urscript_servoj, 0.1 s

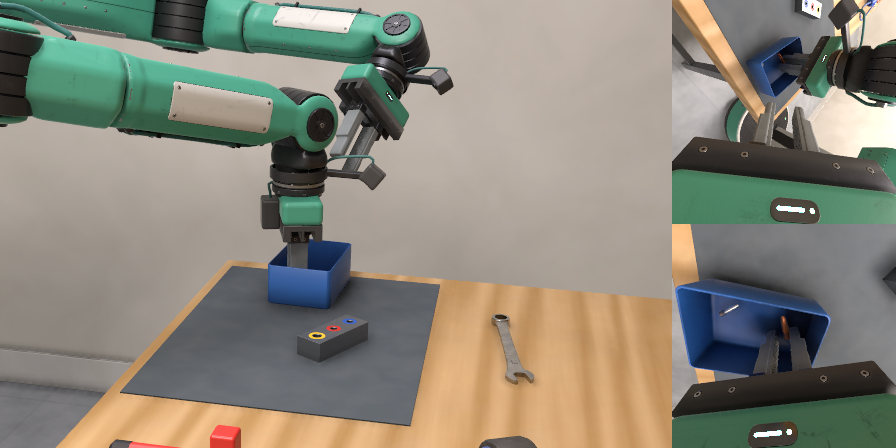R joints 81 -10 -100 43 -90 77 32, 691 122 17, 1 0 -100, 38 -93 0, 15. L joints 78 39 -77 53 126 -92 -18, 713 276 150, -22 -70 -68, -43 -56 71, 22. Torso joints 614. Camera 989 -940 424, -22 93 -28, 97 24 3
servoj([1.4123, -0.1782, -1.7438, 0.7455, -1.5794, 1.3502, 0.5531]) # right
rq_move(220) # right
servoj([1.3586, 0.6767, -1.3405, 0.9225, 2.2032, -1.6016, -0.3136]) # left
rq_move(203) # left
set_torso([0.614])

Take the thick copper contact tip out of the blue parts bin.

servoj([1.4125, -0.1795, -1.7435, 0.7418, -1.5786, 1.3517, 0.5509]) # right
